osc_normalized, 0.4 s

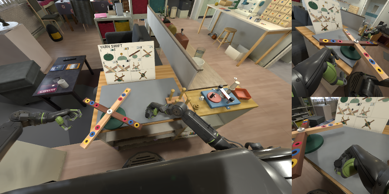R 388 -70 29, -17 60 -78, 96 26 0, 15, tips 15 24 124, 15 64 125, 7 44 68, -10 40 61, -21 40 54. L 375 353 77, -43 -64 -64, -83 56 0, 29, tips 16 -16 107, 16 -77 107, 6 -43 74, -10 -40 66, -21 -39 59. Head -9 53. Camera 95 -10 623, 59 -9 -80, -15 -99 0

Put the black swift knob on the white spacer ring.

[0.033, 0.253, 0.341, -0.004, -0.011, 0.283, 0.99, 0.000, 0.006, 0.000, 0.000, 0.000, 0.000, 0.001, 0.001, -0.024, 0.001, 0.006, -0.009, -0.006, 0.005, -0.017, 0.000, 0.000, 0.000, 0.000, 0.000, 0.000, 0.39, 0.000, 0.000, 0.000, 0.000, 0.000, 0.000, 0.000, 0.000, 0.000, 0.000, 0.000, 0.000, 0.000, 0.000, 0.000, 0.000, 0.000]
